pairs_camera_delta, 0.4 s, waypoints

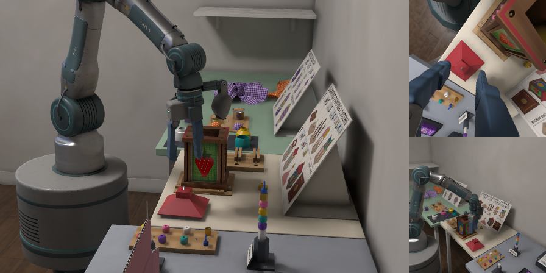R -24 45 1489, 9 95 29, 95 -17 28, 54. Base. Camera 637, 1 -95 -30

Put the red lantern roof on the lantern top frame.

position x=-6 y=+59 z=-22 rotation rx=+1.3 ry=+25.2 rz=+13.4 | base forward=+0 left=+0 turn_left=+0.0
